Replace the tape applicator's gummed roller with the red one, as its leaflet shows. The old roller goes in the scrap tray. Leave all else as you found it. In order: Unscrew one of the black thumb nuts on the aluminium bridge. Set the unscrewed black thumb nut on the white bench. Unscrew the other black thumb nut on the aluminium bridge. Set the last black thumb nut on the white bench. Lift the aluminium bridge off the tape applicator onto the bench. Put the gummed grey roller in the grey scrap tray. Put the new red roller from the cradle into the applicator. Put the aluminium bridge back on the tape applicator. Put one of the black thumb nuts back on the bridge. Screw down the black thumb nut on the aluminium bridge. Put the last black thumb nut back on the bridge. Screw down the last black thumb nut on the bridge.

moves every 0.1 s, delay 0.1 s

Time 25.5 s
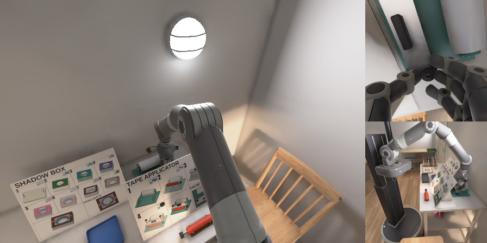C539 R479709408500600499465501594020t500481675i530513675m500524678r470511675e514576341

R500500502500445501500
R499500502501445500500
R498500502501446500500
R498500502500446501500
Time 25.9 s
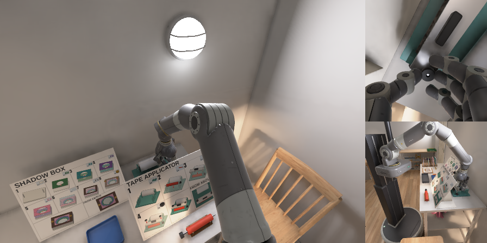C539 R479709408500600500407500537020t500481675i530513675m500524678r470511675e521578344

R498500501499446500500
R498500501500447500500e517509507
R498500500500448500500
R498500500500449501500
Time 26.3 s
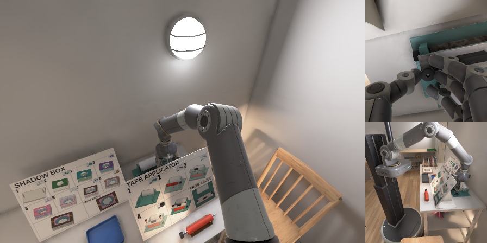C539 R479709409500600500409500458020t500481675i530513675m500524678r470511675e528581346

R498500499500449501500
R498500499500449500500
R498500499500463500500
R499500498500484500500
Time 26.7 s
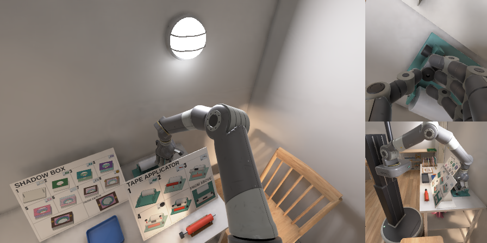C540 R479708409500600500462500408020t500481675i530513675m500524678r470511675e532583348

R499500498
hold
Rt500511496r500499500
R499499498t500505498m500494499
R499498498t500499500m500501500r500501500
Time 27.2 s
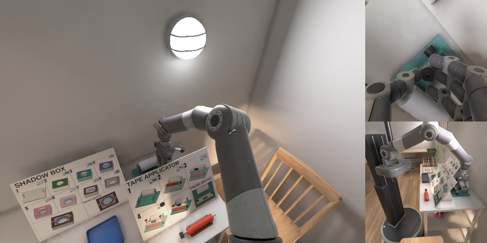C540 R479708409500600500469500405020t500481675i530513675m500524678r470510675e532583348

R499498498499513500500t500498500i500502500m500502500r500502500e490493496
R500497498499535500500t500498500i500503500m500503500r500504500e477487492
R500497499500549500500t500497499i500505500m500504499r500505500
R500498499500553500500t500494500i500508501m500505500r500510501
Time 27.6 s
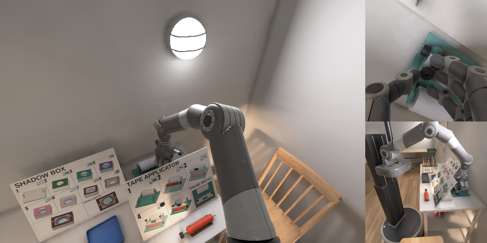C539 R479708409500600500430500429026t500477676i530516675m500527678r470513675e526579345

R501498499500553500500t500493500i500509502m500501500r500511502
R501499500500552500500i500508502m500498500r500510502
R500499500500552500500t500497500
R500500500500553500500i500503501
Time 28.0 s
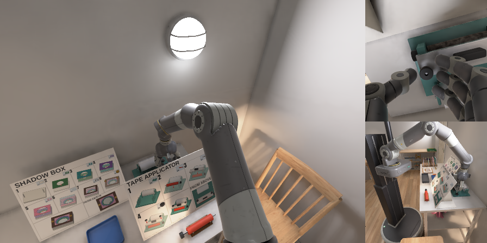C539 R479707408500600500400500502033t500471676i530525677m500527678r470524677e520576343

R500500499500554500500r500502501
R500500499500555500500
R500499500500555500500
R500500500499555500500
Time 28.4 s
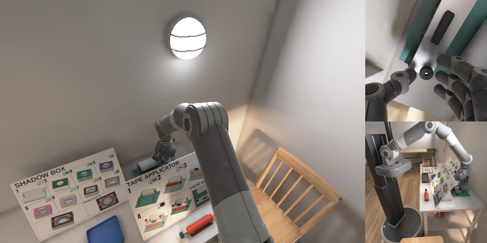C539 R479707408499600500428500569032t500471676i530526678m500527678r470526678e515575341

R500500500500555500500
R500500499500555499500
R499499499500556500500
R499500500500557500500
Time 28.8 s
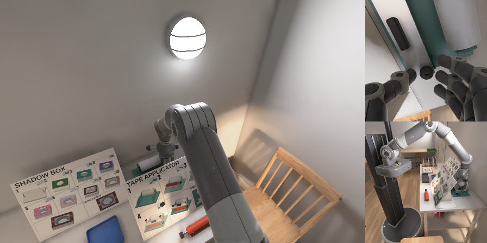C539 R479707408500600500505500600032t500471676i530526678m500527678r470526678e506574338

R500500501500558500500
R500500500500558500500
R500500500500557500500
R500501500500557499500
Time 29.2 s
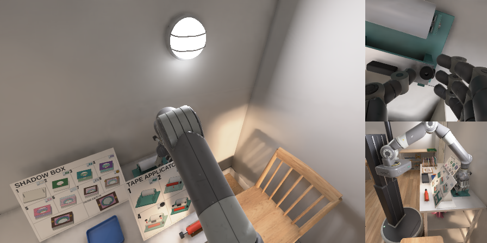C539 R478707408499600500587501549032t500471676i530526678m500527678r470526678e495576333

R500502501500557499500
R500502500500557500500
R500502500501557500500
R501502500500557500500
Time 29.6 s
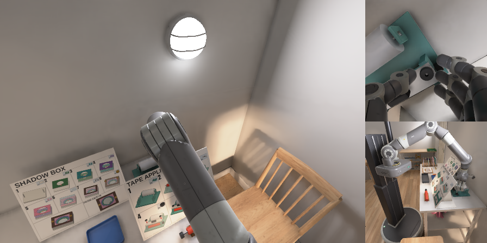C539 R478708408500600500593500463032t500471676i530526678m500527678r470527678e486580329

R500503500500557500500
R500502501500540499500
R500501500500516499500
hold
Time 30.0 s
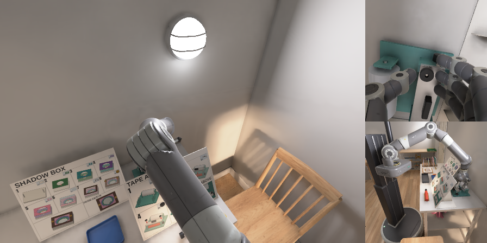C539 R479709409500600500557500418032t500471676i530526678m500527678r470526678e480583327

R501500500
Rt500501500i500499500m500498500r500498500
Rt500510500i500496500m500495500r500495500
Rm500495500r500495500
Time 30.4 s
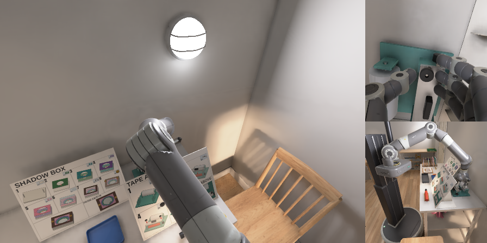C539 R479709409500600500557500418031t500471676i530526678m500526678r470526678e480584327

Rt500505500i500496500m500495500r500495500
Rt500501500i500496500m500499500r500495500
Rt500499500i500496500r500495500
Ri500496500
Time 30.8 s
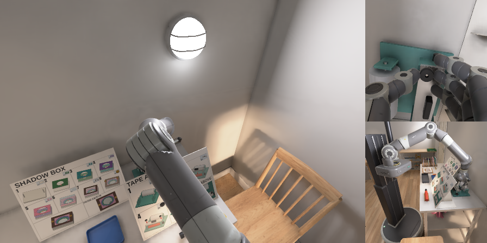C539 R479709409500600500557500418023t500477676i530521678m500523679r470520678e480584327

Rt500504499i500499500m500497499r500499499
Rt500510497i500498499m500494498r500497499
Rt500515495i500496498m500491497r500495498
R500500500500499500500t500514494m500491497r500495498
R500500499500482500500t500514495i500496499m500489497r500495498
